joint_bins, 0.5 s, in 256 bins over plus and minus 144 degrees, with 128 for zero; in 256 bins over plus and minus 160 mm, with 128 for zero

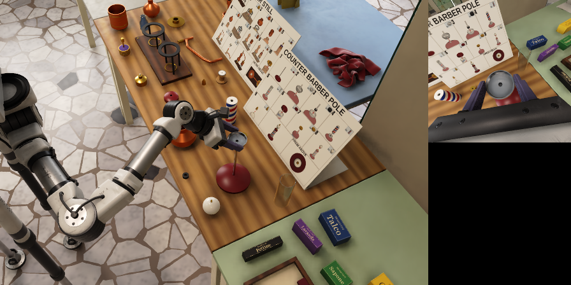R joints 78 83 -80 116 -129 70 50, 814 -191 232, 73 -14 -66, -19 -98 0, 59. Torso joints 625. Base. Camera 480 -841 1180, 22 56 -80, 94 -35 2

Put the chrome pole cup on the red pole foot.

129 126 124 128 124 125 129 114 127 128 128 128
